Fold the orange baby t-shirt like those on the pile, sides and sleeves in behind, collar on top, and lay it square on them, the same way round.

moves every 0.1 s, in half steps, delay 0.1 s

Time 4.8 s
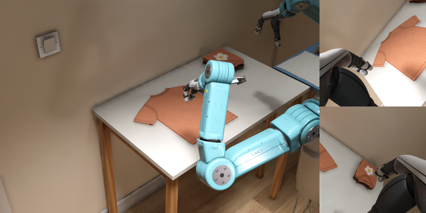C538 R605696615500600500451500587096t515488623i521606624m504606625e675686614 L533709519500600500549500413096t515512623i521394624m504394625e541720457

hold
B502503502
B508513509
B515525517
B521536525
B526544530
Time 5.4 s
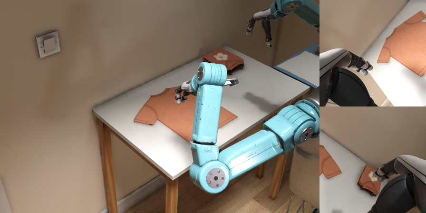C538 R592696613500600500447500585096t515488623i521606624m504606625e666686615 L523709515500600500553500415096t515512623i521394624m504394625e535720454

B529549533
B530551535
B529549534
B525543530
B520535525
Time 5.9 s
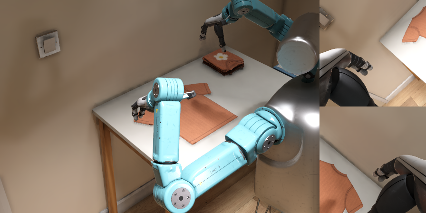C538 R546696601500600500437500578096t515488623i521606624m504606625e620686612 L490710494500600500563500422096t515512623i521394624m504394625e511720437

B515525518
B508513509
hold
hold
hold
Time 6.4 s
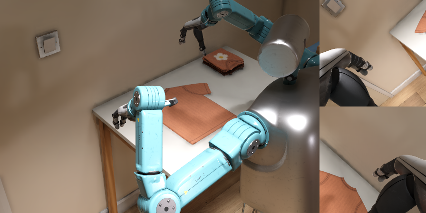C538 R531696595500600500434500575096t515488623i521606624m504606625e600686609 L480709486500600500566500425096t515512623i521394624m504394625e501720427

hold
hold
hold
E498501
E481505
E452513
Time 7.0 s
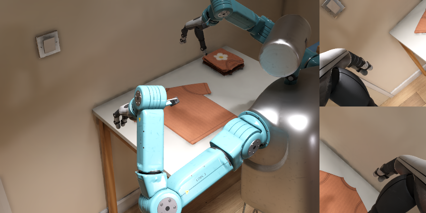C538 R531696595500600500434500575096t515488623i521606624m504606625e600686609 L480709487500600500566500425096t515512623i521394624m504394625e501720428

E420521
E401527
E401527
E422521
hold
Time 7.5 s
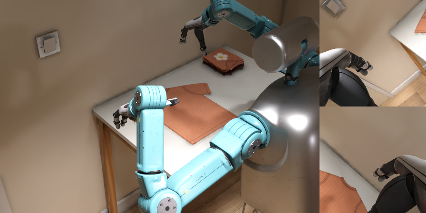C538 R531696595500600500434500575096t515488623i521606624m504606625e600686609 L480709487500600500566500425096t515512623i521394624m504394625e501720428

hold
hold
hold
hold
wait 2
R499506490t500504501i500496501m500496500 L502502518500498500500t500496501i500504501m500504500
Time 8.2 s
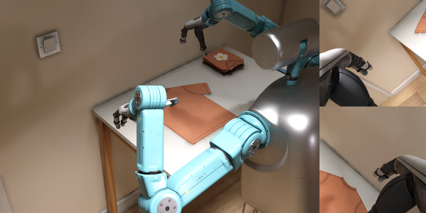C538 R531696595500600500434500575096t515488623i521606624m504606625e600686609 L480709487500600500566500425096t515512623i521394624m504394625e501720428

R499514480t500510501i500490501m500490500e500498500 L505504537t500490501i500510501m500510500e501468491
R497522472500498500500t500510501i500488501m500488500e503490499 L505506551500496500500t500490501i500512501m500512500
R496524469t500512500i500488500m500488500e503490499 L507508559500494500500t500488500i500512500m500512500
R497528465500498500500t500512500i500489500m500488500e499492497 L506510568500494500500t500488500i500511500m500512500
R497534460t500512500i500489500m500488500e499494497 L506512575502494501500t500488500i500511500m500512500
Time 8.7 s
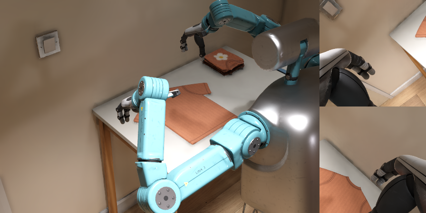C538 R531700589500600500433500574074t515502624i521590626m504592625e600685609 L481711498500600499569499428074t515498624i521410626m504408625e500711426

R495536456500498500500t500513500i500489500m500488500e501488496 L508516582502494501500t500487500i500511500m500512500
R496540455500498500500t500501500i500500499m500499500e498482492 L509520585503492499500t500499500i500500499m500501500
R496544455t500510499i500494499m500497499e499476490 L508526589503490499500t500490499i500506499m500503499
R495548453497498501500t499500500i500497500m500497500e498478489 L506530593502490501500t499500500i500503500m500503500
R495552453497496501500t500504500i500495500m500495500e495476485 L505534594502490501500t500496500i500505500m500505500
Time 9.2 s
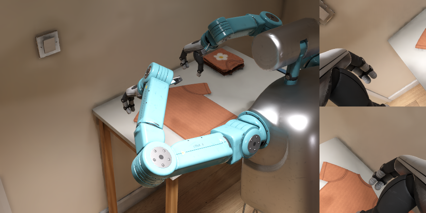C538 R530711577500600501432500573050t515515624i521579625m504581625e599681607 L483716521500600499574499433050t515485624i521421625m504419625e498688432

R495556456500496500500t500502500i500497500m500496500e492482483 L505538594503490499500t500498500i500503500m500504500
R496556459500496500500t501512498i500493499e485498483 L505542594503490499500t501488498i500507499
R497558460t502525494i500485497m500493498e480516487 L505546591502490501500t502475494i500515497m500507498
R498562463500498500500t500502500i500499500m500499500e477524487 L504548589503490502500t500498500i500501500m500501500
R496562466500496500500t499491502i500506502 L502552585504490501500t499509502i500494502
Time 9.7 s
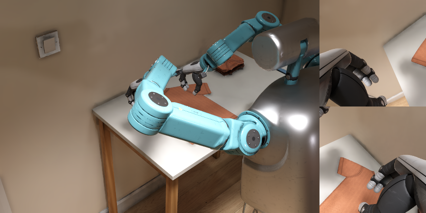C538 R529727565500600500430500571023t516532621i521567623m504573624e596679603 L485728546500600499580499440023t516468621i521433623m504427624e495666457

R495560471t499486503i500509502 L499552578503490499500i500491502e491502597
R498560475 L499550574502490501500e485524588
R499560480e483544493 L498550568502490501500e480548578
R497560483 L497550563502490501500e483554570
R497558486500502500500 L495552554502490501500e488552562
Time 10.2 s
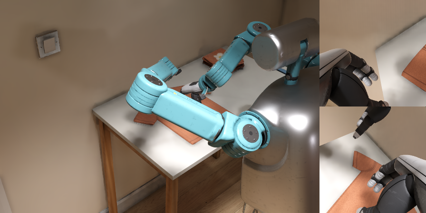C538 R528743558500600500428500570041t515519624i521575625m504575625e590688599 L485742566500600499585499448042t515481624i521424625m504425625e492669482

R499554487500504500500e487546491 L496552550502488501500e498542561
R499550490e489560495 L496554543502486501500e498548554
R500548493500502500500e492562497 L498554537502488501500e490574541
R500544493500502500500e496556495 L497550529502490501500e485592526
R499536494500504500500 L495536518502492501500e490576515
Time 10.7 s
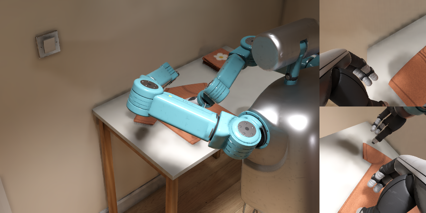C538 R528756556500600500430500571042t515519624i521576625m504575625e587701598 L484754577500600500590500457042t515482624i521424625m504425625e489684498

R499522497 L497518508e495542504
Le499512502
hold
hold
hold
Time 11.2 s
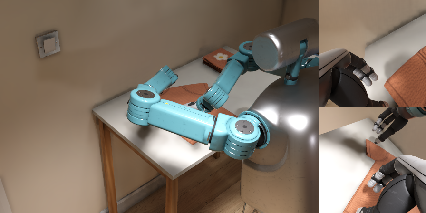C538 R528761555500600500431500573042t515519624i521576625m504575625e586706597 L483759579500600500592501460042t515482624i521424625m504425625e488694500

hold
L497494486e498486489
L494486472e497470479
L491476463e496460466
L491472456e496460459
L487470446
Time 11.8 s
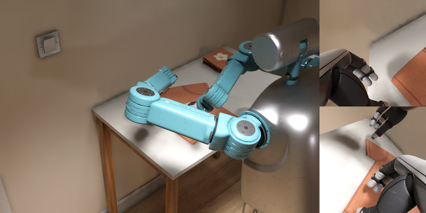C538 R528761555500600500431500573042t515519624i521576625m504575625e587706597 L482756573499600501592501460042t515482624i521424625m504425625e488689495

L486466438498500499500
L484462432
L483458427
L483456424
L482454421
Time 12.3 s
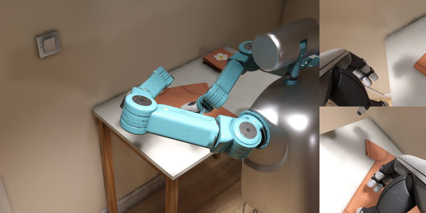C538 R527761555500600500431500573042t515519624i521576625m504575625e587706597 L478746556500600501592500460042t515482624i521424625m504425625e486683477

L483454420
L482454421e510516408
L481456423498500499500
L482458426
L486460431
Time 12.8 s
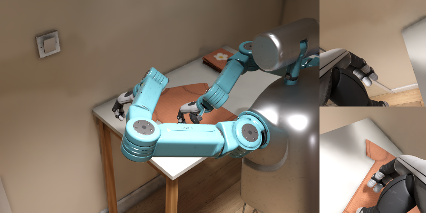C538 R527761555500600500431500573042t515519624i521576625m504575625e587706597 L473733534500600500592500460042t515482624i521424625m504425625e488685453

L487464436
L487468444
L489472452
L490476460
L494482470
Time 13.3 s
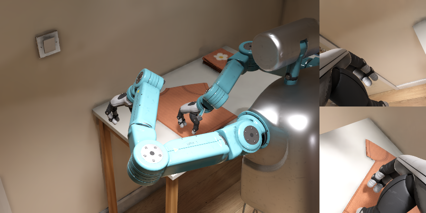C538 R527761555500600500431500573042t515519624i521576625m504575625e587706597 L470724519500600500592500460042t515482624i521424625m504425625e493691437

L497490483
L499498494
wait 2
L498500499
L497500498
L493502493501496498500
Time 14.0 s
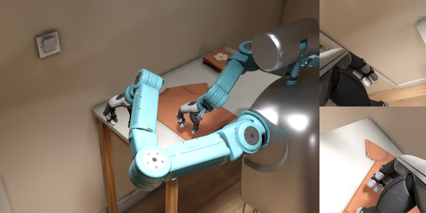C538 R527761555500600500431500573042t515519624i521576625m504575625e587706597 L469723516500600500592500460042t515482624i521424625m504425625e495693434

L488504485501494498500
L483504479503492499500
L476506475504490498500
L474510471505486496500
L473514468505486496500
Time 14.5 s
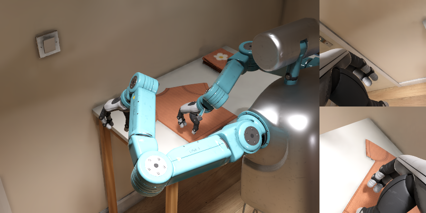C538 R528761555500600500431500573042t515519624i521576625m504575625e587706597 L466724511502600502594499465042t515482624i521424625m504425625e496696432

L473520465504484493500
L471526464505484492500e513534480
Re500504500 L473532465508484491500e513546484
L475540472509486489500e512554489
L479548481510488488500e507562500
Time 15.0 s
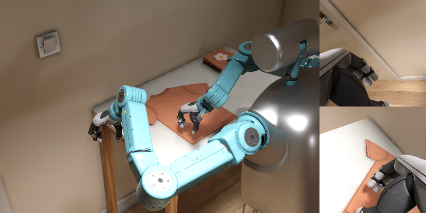C538 R527761555500600500431500573042t515519624i521576625m504575625e586707597 L459729502507599508598494479042t515482624i521424625m504425625e500705427

L482558491510490485500e504566508
L487558506510492485500e502564516
L494562520511496483500e499564523
L502562537511500483500e496566536
L509560556510506485500e491562547
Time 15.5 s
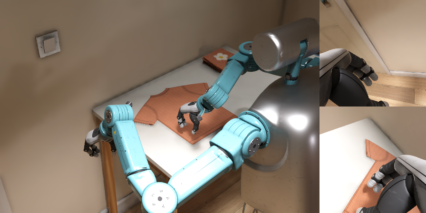C538 R528761555500600500431500573042t515519624i521576625m504575625e587707597 L455744502520596519597482486042t515482624i521424625m504425625e501722429

L514552574509510487500e486556558
L522546591509512487500e483550570
L529538605507514490500
L536528612503516492500
L543520614502516494500e478516588
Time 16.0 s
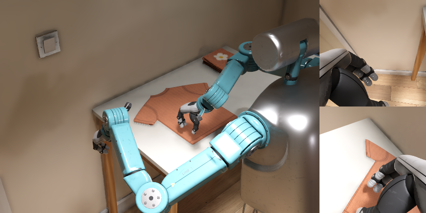C538 R527761555500600500431500573042t515519624i521576625m504575625e586707597 L460757523535591523592471475042t515482624i521424625m504425625e497736446

L545510613499514497500e479502587
L547502607496512502500e479490587
L549496601494510506500e483482584
L546492590492508509500e485474581
L543486581491506513500e487468575
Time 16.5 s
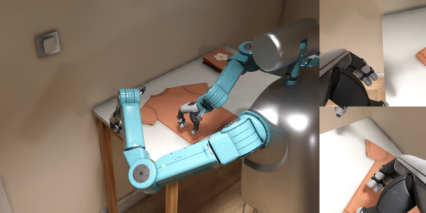C538 R528761555500600500431500573042t515519624i521576625m504575625e587707597 L472760553538591515588469465042t515482624i521424625m504425625e491736470

L537482572492506516500e490462570
L532480564493506517500e493460565
L526478555492504519500e495456559
L521478548493502522500e497456553
L516478541495500523500e499458545
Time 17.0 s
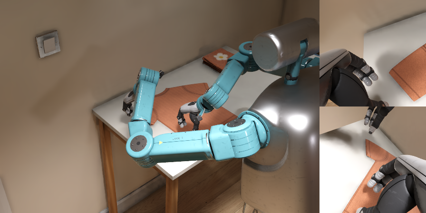C538 R528761555500600500431500573042t515519624i521576625m504575625e587707597 L481755571525597506590479462042t515482624i521424625m504425625e488726489

L511478534496500521500e501460539
L509478527495500518500e502462533
L505480522496500517500e504468527
L503484517498500513500e503474521
L501486513498500511500e503478514
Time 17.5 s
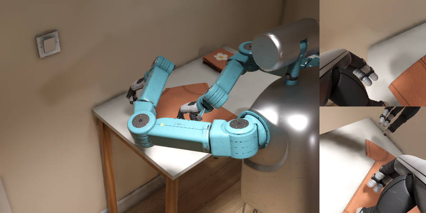C538 R527761555500600500431500573042t515519624i521576625m504575625e587707597 L483750580506600501593494463042t515482624i521424625m504425625e489715500

L499490509499500509500e502484511
L499494504
hold
hold
R500502500t500503500i500497500m500498500 L500508500t500497500i500503500m500502500
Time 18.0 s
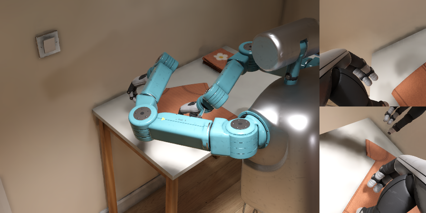C538 R527761555500600500431500573042t515519624i521576625m504575625e587707597 L483748582500600500593500463042t515482624i521424625m504425625e489712502

R502506501t500504500i500498500m500499500 L500516500t501495499i500502499m500501500
R502512501t501513498i500493499m500497500 L500524500500498500500t501487498i500507499m500503500
R500514500t500501500i500499500m500501500e502520501 L499530502t500499500i500500501m500499500
R501516498500502500500t500507499i500494499m500497500e501528498 L501536503500498500500t500494499i500505500m500502500
R502518501t499495501i500501501m500498501e503528499 L501540503500498500500t499505501i500499500
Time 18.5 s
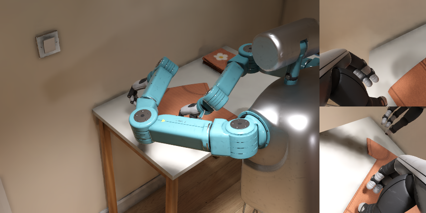C538 R528764555500600500431500573031t515526624i521571625m504574625e587709597 L483753582500600500593500464032t515474624i521428626m504426625e489714502

R502520501499502502500i500501500m500498500 L502542501500498500500t500504501
R500520500 L502544501500496500500
R501520498500502500500t500498500 L501542503
R503518499e502522497 L499540502500498500500
R502516501500502500500e505528496 L499538502500498500500
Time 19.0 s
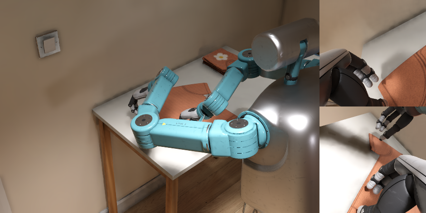C538 R528769555500600500433500574034t515522624i521571625m504572625e587714596 L483764583500600500594500466035t515478625i521428625m504428625e491720502

R500514500500502500500e505526496 L500534500
R500512500 L500526500500498500500
R500510500 L500520500
L501510503
hold
